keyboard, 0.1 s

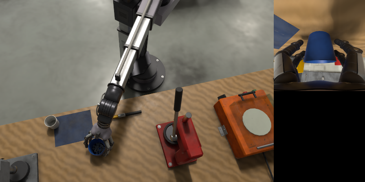R -167 1034 182, -25 80 -54, 91 0 -42, 84, tips 18 -51 146, 18 49 147, -18 49 147, -18 -49 147. Camera 1069, 2 90 43, 100 -3 0

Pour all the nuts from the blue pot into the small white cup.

> x7 thumb 0 2 0 index 0 -1 0 middle 0 -1 0 ring 0 1 0
